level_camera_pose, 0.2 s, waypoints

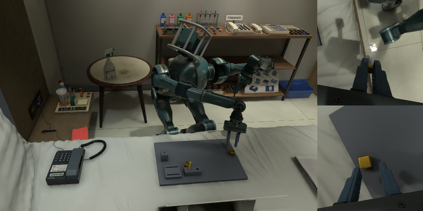R 430 895 903, -9 88 -46, -98 0 19, 32. L 487 731 1183, -24 97 8, 29 -1 96, 9. Base. Camera 1547, 2 59 81, 100 -4 0
R608724476491588454402500519032 L622683546476597508529499596009 B500500500

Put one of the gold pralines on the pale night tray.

R610725474491588453402501520032 L622683546476597508529499596008
